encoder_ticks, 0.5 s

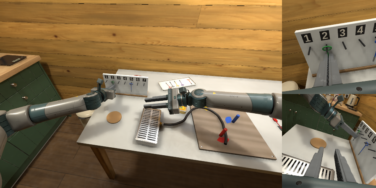R joints 84 39 -106 104 -19 17 -98, 594 44 117, 7 94 -33, 98 -1 18, 30. L joints 56 54 -74 115 1 -57 -100, 751 288 87, 93 -4 -36, -4 -100 1, 1. Torso joints 645. Base. Camera 139 12 579, 75 10 -66, 14 -99 0
3000,2488,847,3233,1832,2244,935,30,2683,2661,1209,3351,2054,1394,908,1,645,0,0,2048

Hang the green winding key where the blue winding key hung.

2999,2488,847,3233,1832,2243,935,30,2683,2664,1209,3354,2055,1394,909,22,646,0,0,2048
